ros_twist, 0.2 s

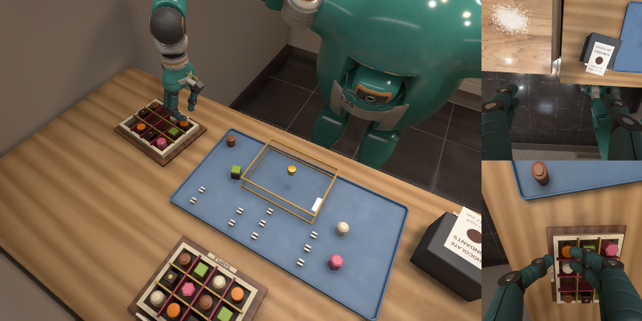R 408 -408 79, 0 -1 -100, 99 -10 0, 22, tips 0 -20 146, 12 19 147, -12 19 147. L 341 440 295, 0 0 -100, 0 -100 0, 126, tips 0 75 145, 12 -74 147, -12 -74 147. Base. Camera 816 25 614, -51 -32 -80, -52 85 -1

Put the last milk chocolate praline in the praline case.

right_twist: {linear: {x: -0.022, y: 0.208, z: 0.000}, angular: {x: -0.01, y: -0.01, z: 0.11}}
right_gripper: {position: 0.022}
right_thumb: {thumb_x: 0.000, thumb_y: 0.000, thumb_z: 0.000}
right_index: {index_x: 0.000, index_y: 0.000, index_z: 0.000}
right_middle: {middle_x: 0.000, middle_y: 0.000, middle_z: 0.000}
left_twist: {linear: {x: 0.000, y: 0.000, z: 0.000}, angular: {x: 0.00, y: 0.00, z: 0.00}}
left_gripper: {position: 0.126}
left_thumb: {thumb_x: 0.000, thumb_y: 0.000, thumb_z: 0.000}
left_index: {index_x: 0.000, index_y: 0.000, index_z: 0.000}
left_middle: {middle_x: 0.000, middle_y: 0.000, middle_z: 0.000}
cmd_vel: {linear: {x: 0.000, y: 0.000}, angular: {z: 0.00}}
